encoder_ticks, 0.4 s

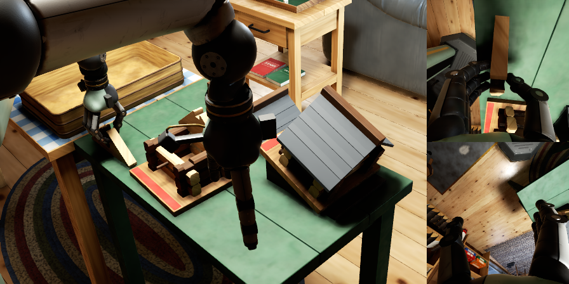R joints 136 51 -132 117 -74 23 59, 466 -302 1161, 0 0 -100, 0 100 0, 126, tips 0 -75 145, 23 74 147, 0 74 147, -23 74 147. L joints 82 93 -129 129 -51 -27 -33, 226 410 869, -1 1 -100, 86 51 -1, 25, tips 0 22 144, 23 -21 146, 0 -21 146, -23 -21 146. Torso joints 851. Base. Camera 384 -899 1680, 8 82 -57, 98 -16 -10
3599,2628,551,3384,1200,2306,2722,126,0,-75,145,23,74,147,0,74,147,-23,74,147,2981,3105,580,3520,1469,1736,1675,25,0,22,144,23,-21,146,0,-21,146,-23,-21,146,851,0,0,2048

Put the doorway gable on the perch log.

3599,2628,551,3384,1200,2306,2722,126,0,-75,145,23,74,147,0,74,147,-23,74,147,2985,3111,589,3526,1454,1740,1680,6,0,1,137,23,-10,143,0,-10,144,-23,-9,143,851,0,0,2048
